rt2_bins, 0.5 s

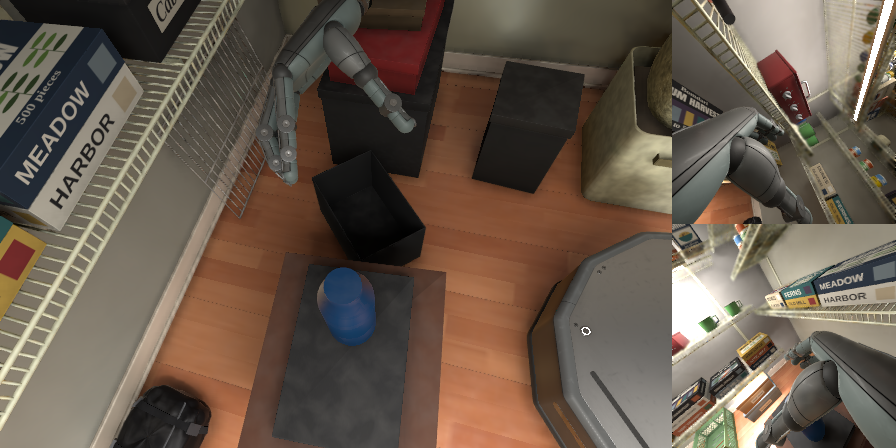R 547 -419 784, 0 88 -47, 100 -2 -3, 114, tips 18 -13 147, 25 124 148, 5 125 149, -15 125 145, -33 123 122. L 424 333 830, 62 -77 11, -78 -63 1, 114, tips 18 13 147, 25 -124 148, 5 -125 149, -15 -125 145, -33 -123 122. Camera 638 -150 1138, -10 -46 -88, -91 40 -10

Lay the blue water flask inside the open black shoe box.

0 161 130 135 198 123 129 0 128 128 128 128 128 128 128 128 128 128 128 128 128 128 128 128 128 128 128 128 128 0 128 128 128 128 128 128 128 128 128 128 128 128 128 128 128
